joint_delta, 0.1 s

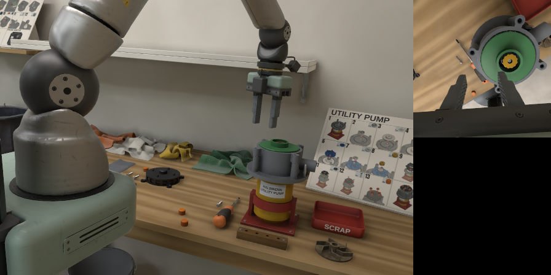R joints 29 29 13 101 -7 51 7, 531 -161 269, 1 1 -100, -33 -94 -1, 46. Torso joints 581. Base. Camera -325 -480 448, 84 48 -25, 51 -86 7

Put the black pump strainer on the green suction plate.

R448502514525488475520500 B500500500
